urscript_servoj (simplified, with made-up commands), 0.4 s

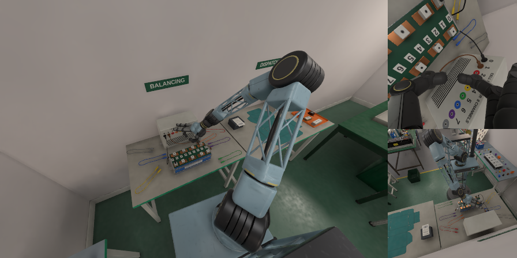R joints 53 44 45 122 25 22 -93, 648 7 206, 24 57 -78, 53 60 60, 19, tips 0 -22 158, 30 123 158, 0 20 160, -30 123 158. Torso joints 599. Camera 17 176 953, 67 -23 -71, -33 -94 0
servoj([0.9178, 0.7691, 0.7810, 2.1295, 0.4317, 0.3767, -1.6235])
rq_move(223)
set_thumb([0.000, -0.022, 0.158])
set_index([0.030, 0.123, 0.158])
set_middle([0.000, 0.020, 0.160])
set_ring([-0.030, 0.123, 0.158])
set_torso([0.599])

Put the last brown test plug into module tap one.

servoj([0.7533, 0.6297, 0.4588, 2.1359, 0.4073, 0.4736, -1.1502])
set_index([0.030, 0.125, 0.157])
set_middle([0.000, 0.021, 0.160])
set_ring([-0.030, 0.125, 0.157])
